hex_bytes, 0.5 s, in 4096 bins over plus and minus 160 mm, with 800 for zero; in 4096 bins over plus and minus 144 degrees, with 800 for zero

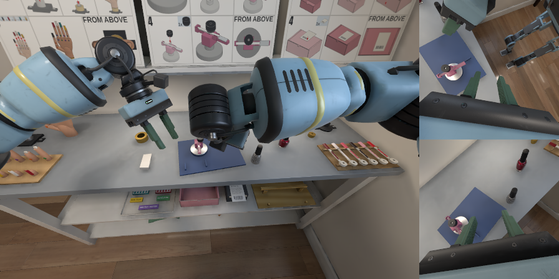R 62 297 314, 30 80 53, 87 0 -49, 56. L -115 269 287, 40 87 -28, -57 0 -82, 38. Base. Head -1 43. Camera 1210, 0 68 73, 100 0 0

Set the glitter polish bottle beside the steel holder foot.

852A678F79548DC6B67ED8A53FB8C971C714AA9A82800800800800800
